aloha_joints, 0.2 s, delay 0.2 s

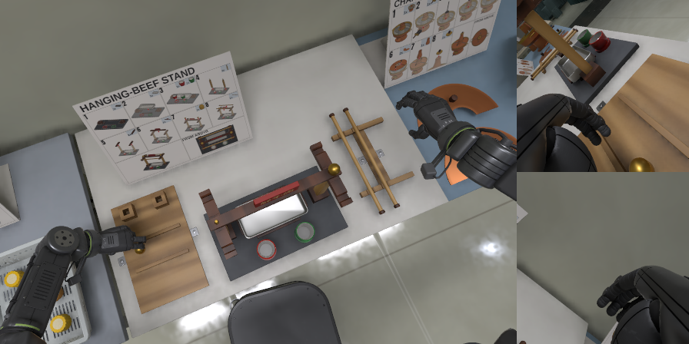R joints 117 86 -121 123 48 -41 53, 521 -339 373, 34 3 -94, 94 8 34, 48, tips 7 9 104, 18 70 105, 3 70 105, -10 69 102, -23 71 91. L joints 55 61 -86 68 126 -61 -104, 450 359 93, 0 0 -100, 1 100 0, 40, tips 12 -14 104, 20 -67 105, 5 -67 105, -8 -34 55, -18 -33 50. Torso joints 843. Base. Camera 295 45 1047, 27 -7 -96, -25 -97 0
[0.955, 1.064, -1.501, 1.193, 2.206, -1.063, -1.820, 0.50, 0.012, -0.014, 0.104, 0.020, -0.067, 0.105, 0.005, -0.067, 0.105, -0.008, -0.034, 0.055, -0.018, -0.033, 0.050, 2.044, 1.496, -2.118, 2.143, 0.829, -0.713, 0.923, 0.60, 0.007, 0.009, 0.104, 0.018, 0.070, 0.105, 0.003, 0.070, 0.105, -0.010, 0.069, 0.102, -0.023, 0.071, 0.091, 0.843, 0.000, 0.000, 0.000]

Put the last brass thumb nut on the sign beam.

[0.857, 0.934, -1.470, 0.987, 2.235, -1.051, -1.948, 0.52, 0.012, -0.012, 0.104, 0.019, -0.067, 0.105, 0.005, -0.067, 0.105, -0.008, -0.034, 0.056, -0.018, -0.033, 0.051, 2.044, 1.497, -2.118, 2.143, 0.829, -0.713, 0.922, 0.60, 0.007, 0.009, 0.104, 0.018, 0.071, 0.105, 0.003, 0.071, 0.104, -0.010, 0.070, 0.102, -0.023, 0.071, 0.091, 0.843, 0.000, 0.000, 0.000]
